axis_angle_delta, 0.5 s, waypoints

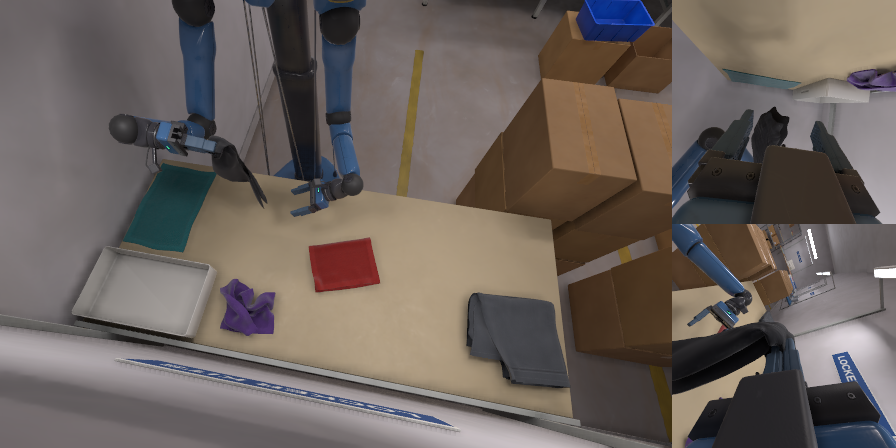R 481 -60 490, -4 99 -16, 22 16 96, 6. L 441 126 171, 24 -88 -42, 97 23 8, 83. Base. Camera 955 367 1186, -41 -7 -91, -18 98 0

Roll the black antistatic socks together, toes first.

right position: 0.2 -0.5 -0.1; rotation: 0.25 0.04 0.97 8.5; gripper: 0.4
left position: -0.3 -3.7 2.8; rotation: 0.37 -0.14 -0.92 11.1; gripper: 8.8
base: 0.0 0.0 0.0
